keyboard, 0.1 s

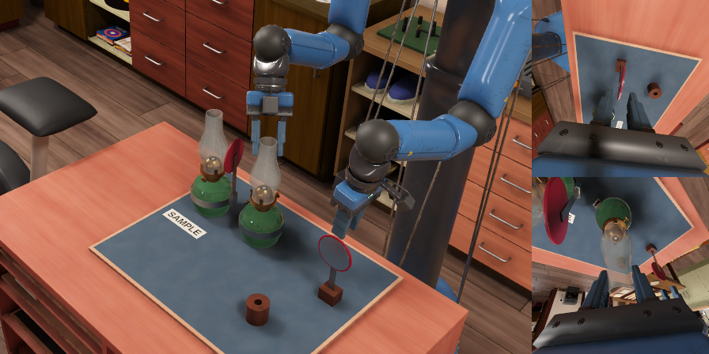R 57 862 1257, 2 87 -49, 100 0 4, 41. L 208 892 1057, -11 98 14, -68 3 -73, 27. Base. Camera 1897, 4 60 80, 100 -6 0

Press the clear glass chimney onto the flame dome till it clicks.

R> f3 x39
